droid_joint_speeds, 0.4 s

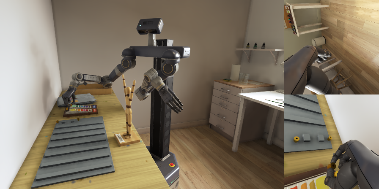R joints 68 54 -67 82 62 -69 -20, 540 -363 85, -1 0 -100, 94 35 -1, 3, tips 18 33 106, 18 59 108, 6 44 64, -10 42 57, -22 42 52. L joints -69 45 81 135 -95 -94 -35, 199 341 186, -70 29 -65, -58 -76 29, 96, tips 15 12 123, 21 -106 124, 4 -106 125, -13 -107 122, -28 -104 102. Torso joints 515. Base. Camera 1057 882 533, -70 -66 -27, -69 72 1

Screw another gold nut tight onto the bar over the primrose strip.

[0.01, 0.13, 0.11, -0.58, 0.47, -0.03, -0.90, 1.00, 0.000, 0.000, 0.000, 0.000, 0.000, 0.000, 0.000, 0.000, 0.000, 0.000, 0.000, 0.000, 0.000, 0.000, 0.000, 0.00, 0.00, 0.01, 0.00, 0.01, 0.00, 0.00, 0.00, 0.000, 0.000, 0.000, 0.000, 0.000, 0.000, 0.000, 0.000, 0.000, 0.000, 0.000, 0.000, 0.000, 0.000, 0.000, 0.001, 0.000, 0.000, 0.000]
